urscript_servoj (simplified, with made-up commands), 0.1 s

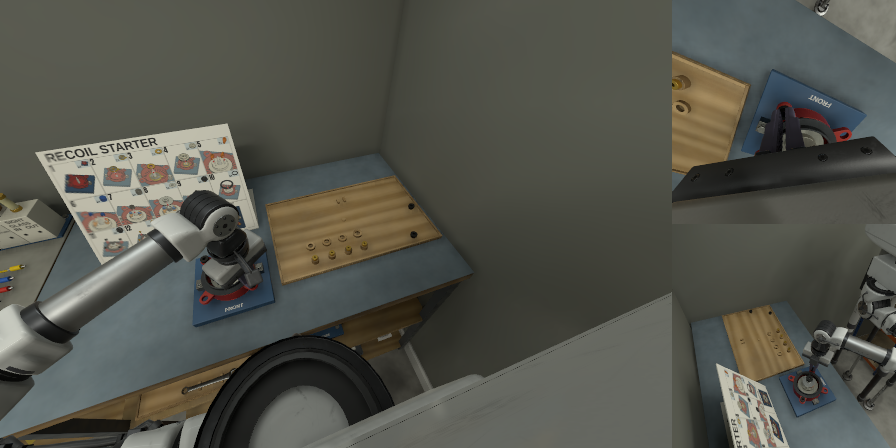R joints -85 95 86 139 84 88 88, 548 80 72, 1 0 -100, -61 79 -1, 6. Torso joints 645. Base. Camera 243 -25 572, 61 -21 -76, -32 -95 0
servoj([-1.4807, 1.6650, 1.5033, 2.4298, 1.4676, 1.5336, 1.5338])
rq_move(240)
set_torso([0.645])
set_base([0.000, 0.000, 0.0000])

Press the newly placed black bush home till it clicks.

servoj([-1.4831, 1.6678, 1.4968, 2.4334, 1.4623, 1.5357, 1.5319])
rq_move(196)
set_base([0.000, 0.000, 0.0002])
